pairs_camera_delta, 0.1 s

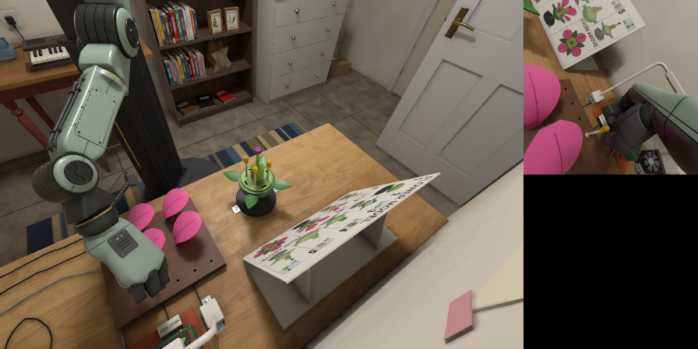R -239 227 504, -14 78 61, 85 41 -33, 10, tips 19 36 149, 21 77 150, 8 52 89, -13 49 80. Base. Camera 1470, 4 -63 -78

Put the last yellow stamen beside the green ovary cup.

position x=+0 y=+3 z=+3 rotation rx=-0.2 ry=+0.0 rz=+0.0 grip=+1 thumb thumb_x=+0 thumb_y=+0 thumb_z=+0 index index_x=+0 index_y=+0 index_z=+0 middle middle_x=+0 middle_y=+0 middle_z=+0 ring ring_x=+0 ring_y=+0 ring_z=+0 | base forward=+0 left=+0 turn_left=+0.0
